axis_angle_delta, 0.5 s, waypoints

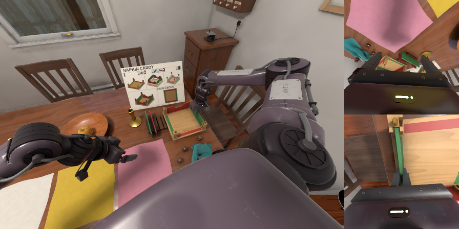R 436 -455 50, 0 0 -100, 23 97 0, 5. L 388 29 184, 17 -39 -91, 92 39 0, 110. Base. Head -33 52. Camera 118 -43 674, 51 -33 -79, -54 -84 0

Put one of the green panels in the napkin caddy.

right position: 0.0 0.0 -0.2; rotation: 0.21 -0.10 0.97 0.1; gripper: 0.0
left position: 0.0 0.0 0.0; rotation: -0.35 0.94 0.02 0.1
base: 0.0 0.0 0.0
